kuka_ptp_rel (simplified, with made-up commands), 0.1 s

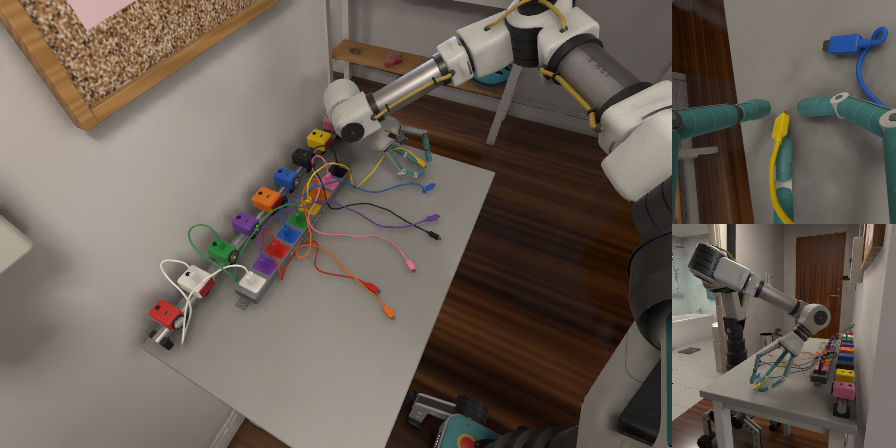R joints 107 56 -127 96 93 -106 -1, 444 -522 17, -54 -43 -72, 57 45 -69, 27, tips 0 -19 200, 18 10 200, -17 10 199. Torso joints 278. Base. Camera 277 201 681, 32 -53 -79, -88 -47 -4

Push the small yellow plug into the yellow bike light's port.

PTP_REL {A1 0.09, A2 -0.06, A3 0.08, A4 -0.09, A5 0.07, A6 -0.15, A7 -0.06}
GRIP(28.7)
